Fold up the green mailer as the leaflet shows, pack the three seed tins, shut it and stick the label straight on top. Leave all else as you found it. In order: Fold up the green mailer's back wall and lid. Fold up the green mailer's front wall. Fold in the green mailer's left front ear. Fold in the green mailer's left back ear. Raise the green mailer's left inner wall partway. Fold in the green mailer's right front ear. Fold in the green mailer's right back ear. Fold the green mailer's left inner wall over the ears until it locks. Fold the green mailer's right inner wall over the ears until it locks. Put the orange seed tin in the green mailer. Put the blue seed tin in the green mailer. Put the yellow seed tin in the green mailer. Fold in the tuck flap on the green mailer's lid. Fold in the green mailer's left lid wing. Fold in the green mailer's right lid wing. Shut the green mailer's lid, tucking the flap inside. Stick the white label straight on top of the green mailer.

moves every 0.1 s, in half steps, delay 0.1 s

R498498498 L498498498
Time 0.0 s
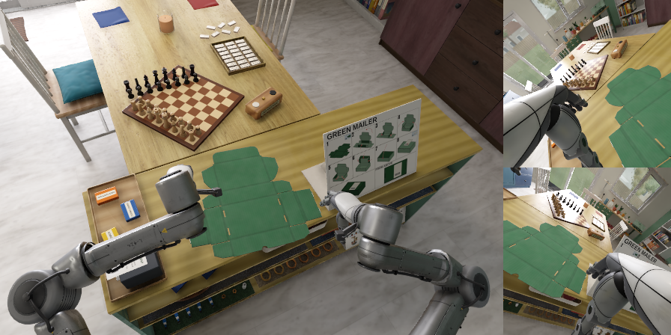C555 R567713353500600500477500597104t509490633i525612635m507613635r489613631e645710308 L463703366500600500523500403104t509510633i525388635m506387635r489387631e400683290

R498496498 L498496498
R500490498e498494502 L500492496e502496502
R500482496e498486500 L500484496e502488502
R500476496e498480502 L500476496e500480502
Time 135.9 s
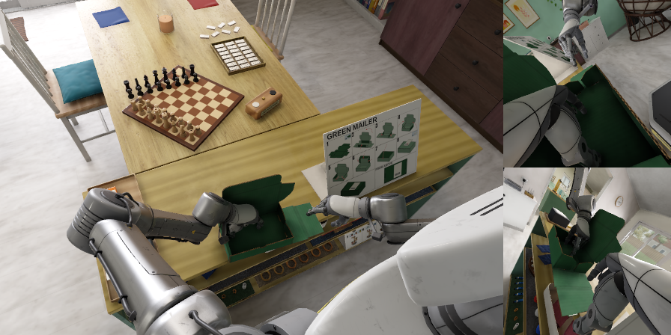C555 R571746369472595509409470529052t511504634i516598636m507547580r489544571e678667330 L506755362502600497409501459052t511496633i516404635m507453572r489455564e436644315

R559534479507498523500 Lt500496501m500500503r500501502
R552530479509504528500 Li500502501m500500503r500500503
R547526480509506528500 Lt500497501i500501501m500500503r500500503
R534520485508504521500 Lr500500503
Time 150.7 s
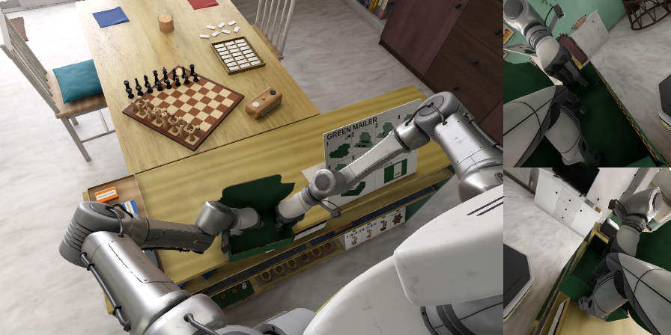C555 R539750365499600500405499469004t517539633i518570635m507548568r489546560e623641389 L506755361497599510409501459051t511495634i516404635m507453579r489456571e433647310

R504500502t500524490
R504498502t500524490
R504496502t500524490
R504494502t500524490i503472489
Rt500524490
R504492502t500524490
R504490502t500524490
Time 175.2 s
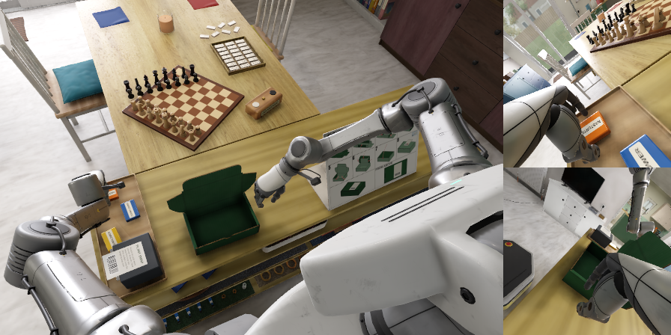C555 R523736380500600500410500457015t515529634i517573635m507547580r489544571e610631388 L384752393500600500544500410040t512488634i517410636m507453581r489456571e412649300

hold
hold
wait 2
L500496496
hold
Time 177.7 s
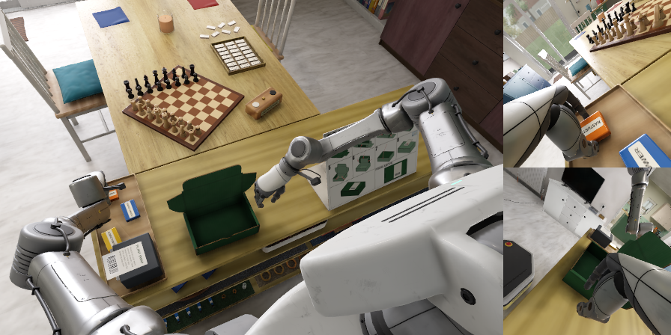C555 R523736379500600500410500457015t515529634i517573635m507547580r489544571e610631388 L384754393500600500545500410027t513481634i517423635m507453575r489456567e412650300

Lt502477495m500500497r500499497
L503486495t502478495m500500497r500499497
L503466495t502478495m500500497r500499497e485466504
L502440496t502478495m500500497
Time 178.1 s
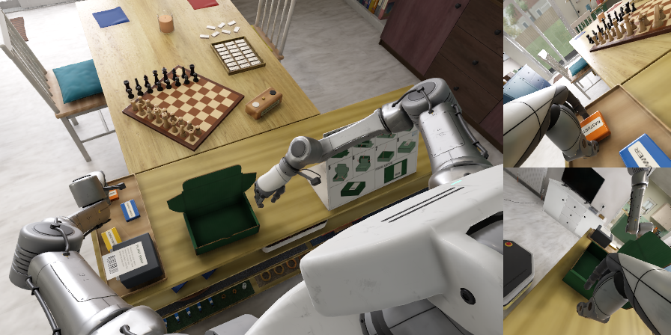C555 R523736380500600500410500457015t515529634i517573635m507547580r489544571e610631388 L384754393500600500545500410027t513481634i517423635m507453572r489456564e412650300

L502418496t502477495m500499498r500499498
L503424495t502477495m500499498
L504452495t502477496m500499499r500499499
L504478495t502477496m500499499
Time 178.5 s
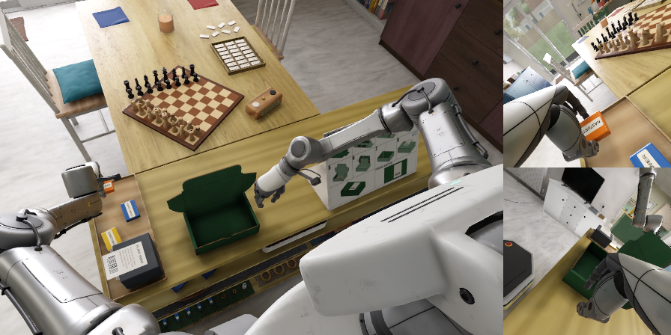C555 R523736379500600500410500457015t515529634i517573635m507547580r489544571e610631388 L384739393499600501545501411027t513481634i517423635m507452568r489454561e404636298

Lt502477495
Lt502477495
Lt502477495
Lt502477495
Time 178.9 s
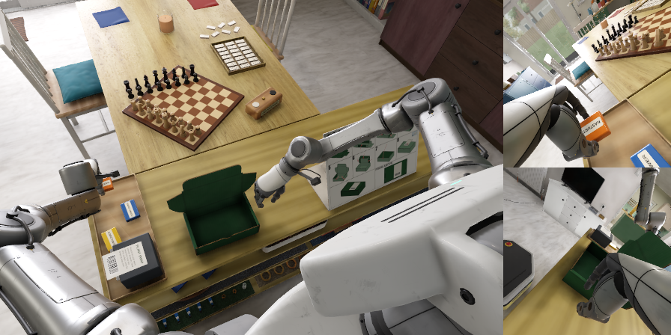C555 R523736380500600500410500457015t515529634i517573635m507547580r489544571e610631388 L384737392500600500545500410028t513481634i517423635m507451567r489454560e403634297

L506480492500504500500t502477495
R503498499 L516452485500508500500t502477495
L532444471500516500500t503477495
L555466453500528500500t503477495
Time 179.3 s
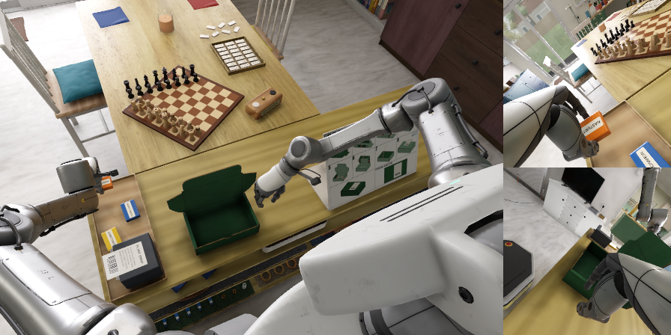C555 R523736380500600500410500457015t515529634i517573635m507547580r489544571e610631388 L386731391499600501541501409028t513481634i517423635m507451567r489454560e401630295

L570490441498536499500t503477495
L575500436499540497500t503477495
L574500438499540497500t503477495e481490460
L577500437499538497500t503477495e484490464
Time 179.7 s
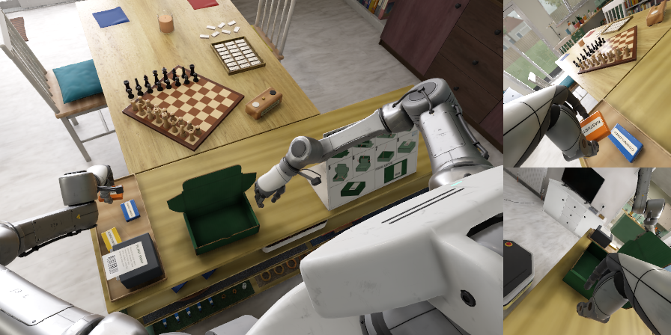C555 R523736380500600500410500457015t515529634i517573635m507547580r489544571e611631388 L400728379499600501517501401028t513481634i517423635m507451567r489454560e394625285

L577500437498538499500t503477495e487492467
L577500437499540497500t503477495e489494472
L575498436499540497500t503477495e492492480
L576500434499540497500t503477495
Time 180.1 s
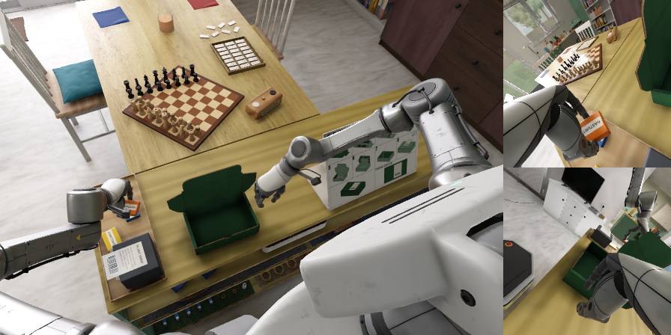C555 R523736380500600500410500457015t515529634i517573635m507547580r489544571e611631388 L413728369499600501493501400028t513481634i517423635m507451567r489454560e391623276

R501498498 L576500439498540499500t503477495
L579502442498540499500t503477495
L581502446499538497500
L584504449499538497500
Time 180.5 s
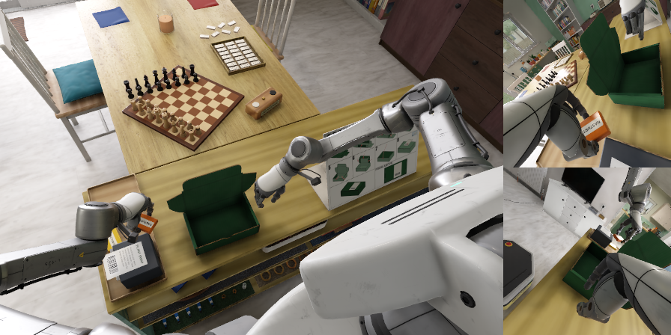C555 R523736379500600500410500457015t515529634i517573635m507547580r489544571e611631388 L430728355499600500462500407028t513481634i517423635m507451567r489454560e389622272

L587504462498540499500
L588504482498540499500
L590502503500540500500
L593502520500538500500
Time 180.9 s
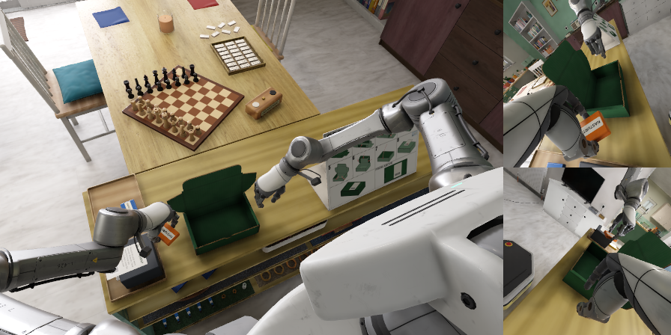C555 R523736379500600500410500457015t515529634i517573635m507547580r489544571e610631388 L448729349500600500438500421028t513481634i517423635m507451567r489454560e390622276

L591502528498538499500
L590502530498538499500
L590500530500538500500
L590500530501538498500
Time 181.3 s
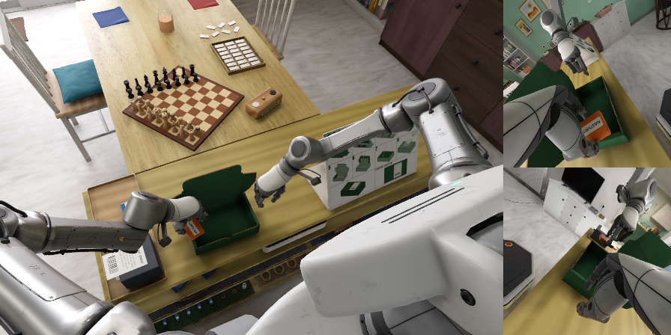C555 R523736380500600500410500457015t515529634i517573635m507547580r489544571e610631388 L467730355500600500419500441028t513481634i517423635m507451567r489454560e399621295

L588508533501534498500
L583524535500524500500
L563546530500514500500
L529568523500506500500
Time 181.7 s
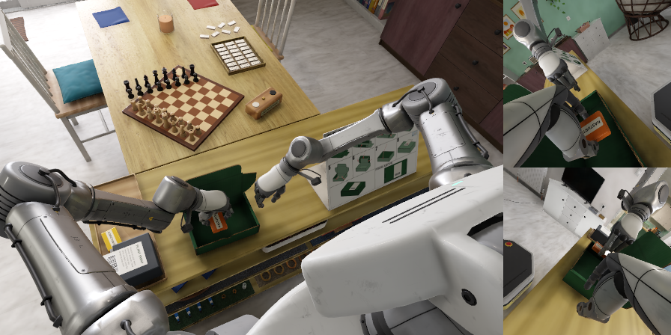C555 R523736380500600500410500457015t515529634i517573635m507547580r489544571e610631388 L483733361500600500409500459028t513481634i517423635m507451567r489454560e412622312

L506578512
L496574503
L497558496
L499540497
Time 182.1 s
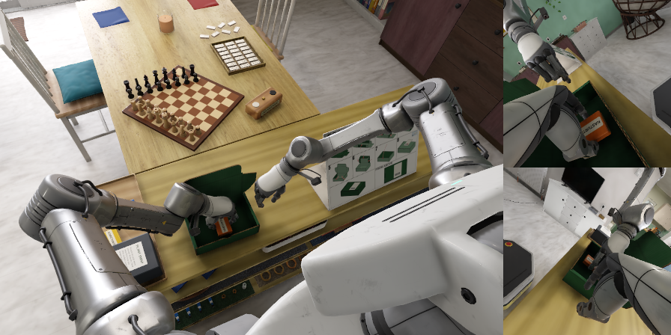C555 R523736380500600500410500457015t515529634i517573635m507547580r489544571e610631388 L487749365500600499408500462028t513481634i517423635m507451567r489454560e419635316

L501522498
L499508497
L499500497
hold
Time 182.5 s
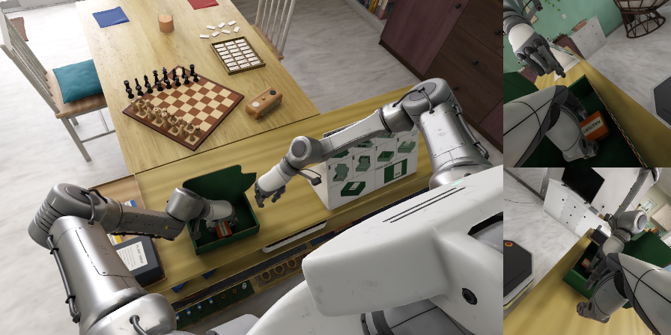C555 R523736380500600500410500457015t515529634i517573635m507547580r489544571e611631388 L487754365500600500408500461028t513481634i517423635m507451567r489454560e421641314

hold
hold
L498498499
L497498501
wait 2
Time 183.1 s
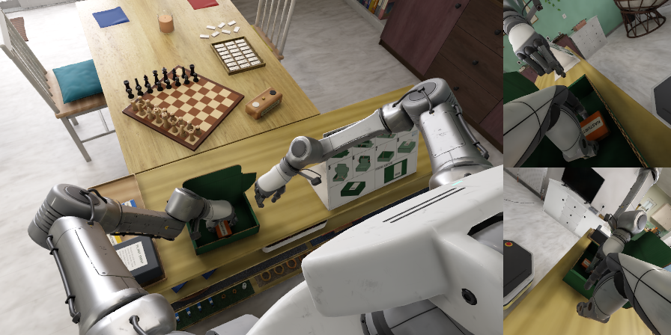C555 R523736380500600500410500457015t515529634i517573635m507547580r489544571e611631388 L487754365500600500408500461028t513481634i517423635m507451567r489454560e421641314

L499498497
hold
Lt503483497i501516496
Lt501494499i500505499
Lt500501500i500499500
hold
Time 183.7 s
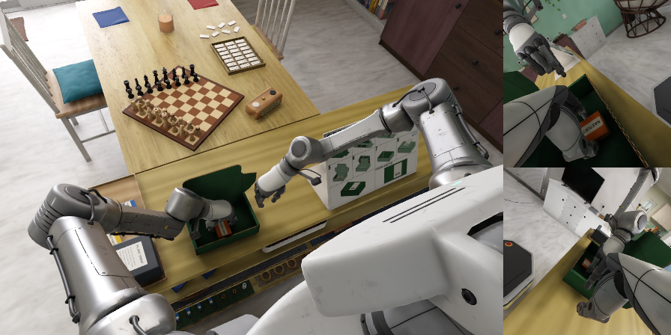C555 R523736380500600500410500457015t515529634i517573635m507547580r489544571e611631388 L486754365500600500408500461029t513482634i516422635m507451567r489454560e421641314

Lt500501500i501500500
Li501500500
Lt499502500i500497500
Lt499506500i500491500m500501504r500501503
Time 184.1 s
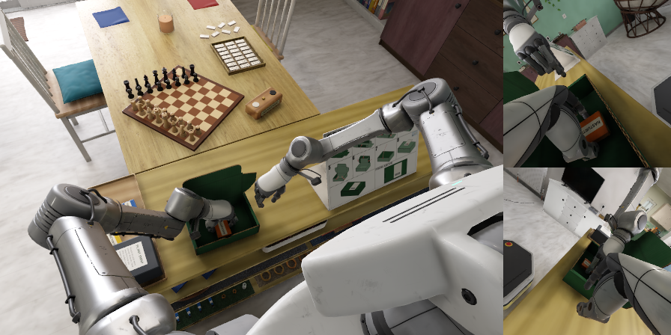C555 R523736380500600500410500457015t515529634i517573635m507547580r489544571e611631388 L486754365500600500408500461031t513483634i517421635m507451567r489454560e421641314

Lt498509500i499488500m500502507r500502506
Lt498510500i499488500m500502508r500502508
Lt498509500i499489500m500501508r500502507
Lt499508500i500490500r500501505
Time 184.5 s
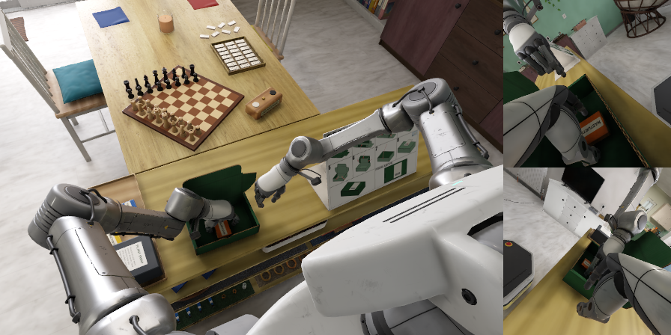C555 R523736380500600500410500457015t515529634i517573635m507547580r489544571e611631388 L486754365500600500408500461046t511493634i516408636m507453575r489456567e421641314

Lt499505500m500499504
Lt500501500i500497500
Lr500500501
Lt500499500
L499496497
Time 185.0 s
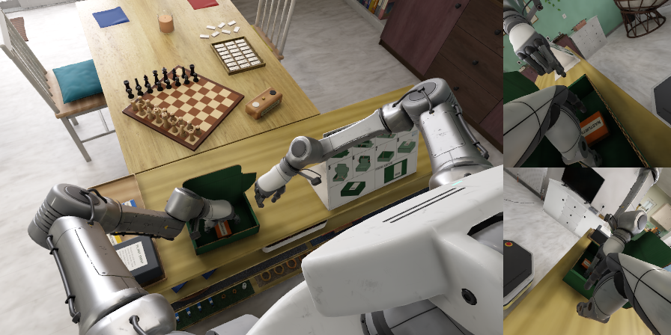C555 R523736380500600500410500457015t515529634i517573635m507547580r489544571e611631388 L486754365500600500408500461056t511499634i516400636m507453580r489457571e421641314

L499476497
L499448497
L503420495
L500406487
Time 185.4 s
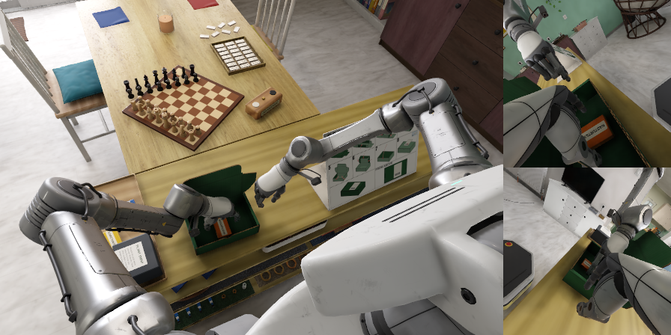C555 R523736380500600500410500457015t515529634i517573635m507547580r489544571e611631388 L486747365500600500408500461056t511498634i516400636m507453580r489457571e419637315

L479412474500496500500
L451434468499492497500
L434464466497480496500
L430484471498470495500
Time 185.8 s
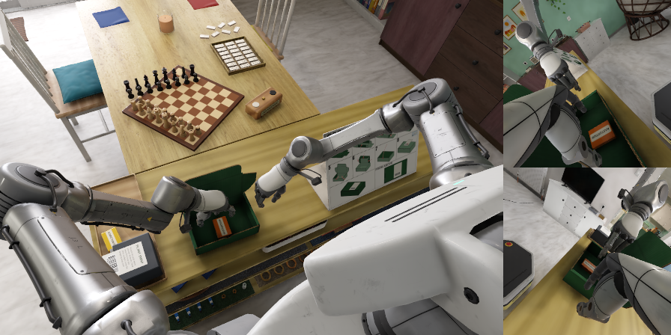C555 R523736380500600500410500457015t515529634i517573635m507547580r489544571e611631388 L480731360501600500410501457056t511498634i516400636m507453580r489457571e411621311

L431496474498464495500
L431498474498462495500
L431498474498462495500
L431496474498462495500
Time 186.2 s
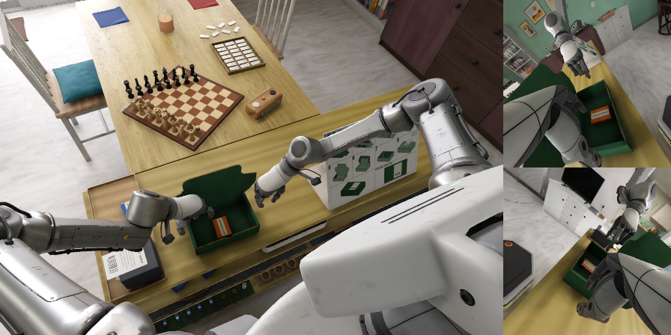C555 R523736380500600500410500457015t515529634i517573635m507547580r489544571e611631388 L466730355505600499424503435056t511498634i516400636m507453580r489457571e399623295

L432496474498464495500
L433496473500464496500
L432498474499462497500e477512427
L433498477497462496500
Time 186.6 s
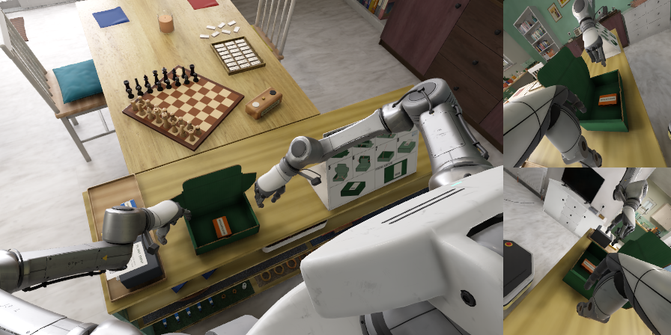C555 R523736380500600500410500457015t515529634i517573635m507547580r489544571e611631388 L452729350509600500444505417056t511498634i516400636m507453580r489457571e391626277

L435496498498464495500
L437496516498464495500
L438494528500464496500
L438496532500462496500
